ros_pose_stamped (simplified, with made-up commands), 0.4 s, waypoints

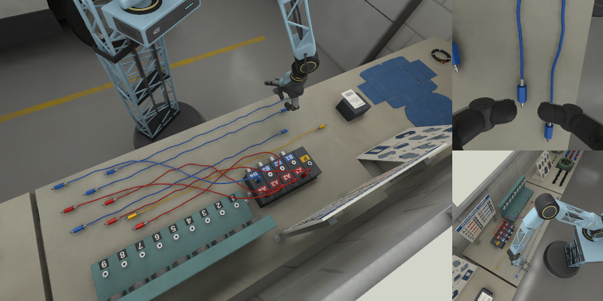R 703 165 82, -4 8 -100, -85 52 7, 23, tips 0 -24 158, 30 124 157, 0 22 160, -30 122 159. Base. Camera 796 -588 907, -19 40 -89, 84 54 6
pose: {position: {x: 0.7034, y: 0.1654, z: 0.0816}, orientation: {x: -0.487, y: 0.873, z: 0.042, w: 0.002}}
gripper: {position: 0.0227}
thumb: {thumb_x: 0.0000, thumb_y: -0.0243, thumb_z: 0.1578}
index: {index_x: 0.0303, index_y: 0.1245, index_z: 0.1569}
middle: {middle_x: 0.0000, middle_y: 0.0217, middle_z: 0.1598}
ring: {ring_x: -0.0303, ring_y: 0.1224, ring_z: 0.1591}
base: {forward: 0.0000, left: 0.0000, turn_left: 0.000}

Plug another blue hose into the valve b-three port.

pose: {position: {x: 0.7054, y: 0.1621, z: 0.0079}, orientation: {x: -0.502, y: 0.864, z: 0.043, w: 0.005}}
gripper: {position: 0.0230}
thumb: {thumb_x: 0.0000, thumb_y: -0.0242, thumb_z: 0.1579}
index: {index_x: 0.0303, index_y: 0.1250, index_z: 0.1565}
middle: {middle_x: 0.0000, middle_y: 0.0215, middle_z: 0.1597}
ring: {ring_x: -0.0303, ring_y: 0.1263, ring_z: 0.1553}
